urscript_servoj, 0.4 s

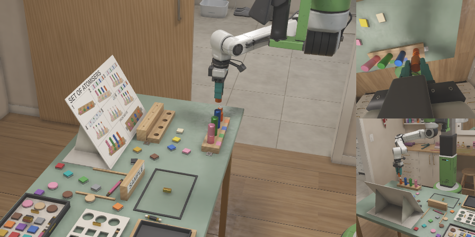R joints 85 80 -107 132 71 -84 45, 687 -178 948, 0 0 -100, 6 -100 0, 26. Torso joints 494. Base. Camera 307 1515 1804, 27 -83 -49, -95 -32 2
servoj([1.4830, 1.3953, -1.8759, 2.2954, 1.2355, -1.4636, 0.7935])
rq_move(185)
set_torso([0.494])
set_base([0.000, 0.000, 0.0000])

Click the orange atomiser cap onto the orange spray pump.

servoj([1.5078, 1.3641, -1.9331, 2.2987, 1.1730, -1.4473, 0.7897])
rq_move(253)
set_base([0.000, 0.000, 0.0002])
